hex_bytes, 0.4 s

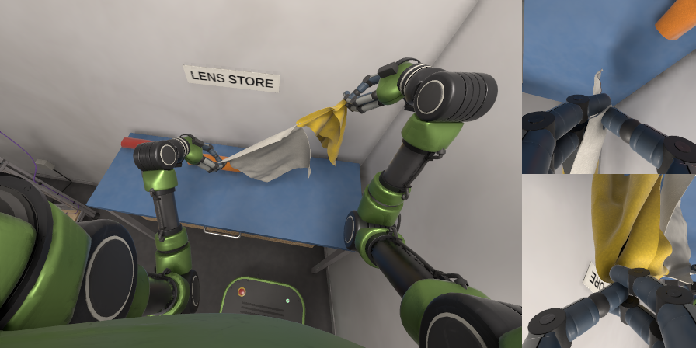R 225 374 448, -45 74 50, -42 32 -85, 0, tips 0 7 139, 12 9 150, -12 -3 144. L -139 612 416, 60 78 16, -25 0 97, 0, tips 0 2 141, 12 -7 146, -12 -10 146. Base. Camera 1710, 0 86 51, 100 0 0

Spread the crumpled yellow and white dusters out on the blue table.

7FF805803800800800FFF800800800800800800800800800800800800800800800FFF800800800800800800800800800800800800
